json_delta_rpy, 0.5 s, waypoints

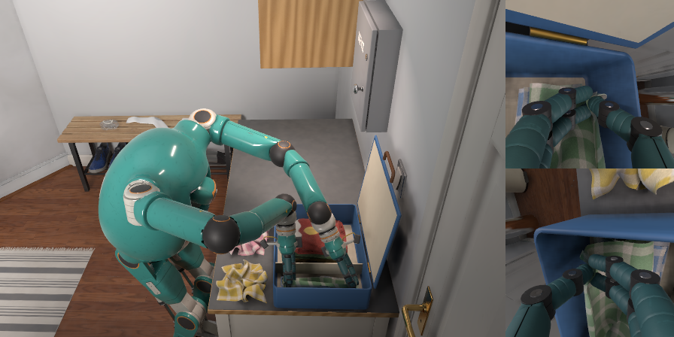R 505 -191 83, 18 -43 -88, -20 87 -46, 0, tips 0 -5 146, 12 7 147, -12 7 148. L 691 -146 76, 53 -39 -75, 7 -86 50, 0, tips 0 7 146, 12 -5 148, -12 -5 147. Base. Camera 713 -1084 1187, -26 76 -59, 95 29 -4

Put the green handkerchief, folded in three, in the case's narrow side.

{"right": {"position": {"x": 0.1, "y": -4.0, "z": -9.1}, "rotation": {"roll": -2.0, "pitch": -0.7, "yaw": 0.1}, "thumb": {"thumb_x": 0.0, "thumb_y": 17.7, "thumb_z": -9.1}, "index": {"index_x": 0.0, "index_y": -14.2, "index_z": -6.2}, "middle": {"middle_x": 0.0, "middle_y": -14.2, "middle_z": -6.5}}, "left": {"position": {"x": 1.5, "y": -3.2, "z": -7.5}, "rotation": {"roll": -1.5, "pitch": -0.9, "yaw": -0.2}, "thumb": {"thumb_x": 0.0, "thumb_y": -16.7, "thumb_z": -9.0}, "index": {"index_x": 0.0, "index_y": 13.5, "index_z": -6.4}, "middle": {"middle_x": 0.0, "middle_y": 13.3, "middle_z": -6.2}}, "base": {"forward": -0.1, "left": -0.1, "turn_left": 0.0}}
